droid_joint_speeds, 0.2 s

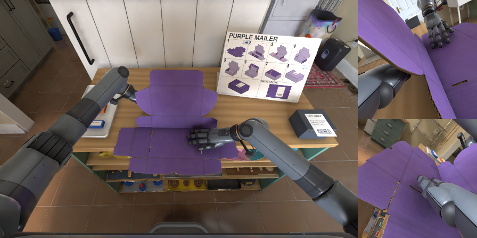R joints 8 45 -30 108 77 -56 -53, 460 -140 812, 4 15 -99, 21 97 15, 29, tips 58 103 74, 33 143 96, 6 155 97, -22 145 96. L joints 43 30 -30 63 86 -80 -60, 603 142 863, -18 -10 -98, -16 98 -7, 26, tips 56 -104 74, 33 -143 96, 6 -150 106, -22 -144 97. Torso joints 718. Base. Head 0 53. Camera 122 1 1465, 61 0 -79, 0 -100 0

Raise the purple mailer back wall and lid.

[-0.02, 0.01, -0.01, 0.04, -0.03, 0.01, 0.03, 0.85, 0.000, 0.000, 0.000, 0.000, 0.000, 0.000, 0.000, -0.003, 0.006, 0.000, -0.004, 0.005, -0.48, 0.31, 0.09, 0.94, 0.04, -0.13, 0.50, 0.72, 0.006, 0.002, 0.001, 0.000, 0.000, 0.000, 0.000, 0.000, 0.000, 0.000, 0.000, 0.000, 0.000, 0.000, 0.000, 0.00, 0.00, 0.00]
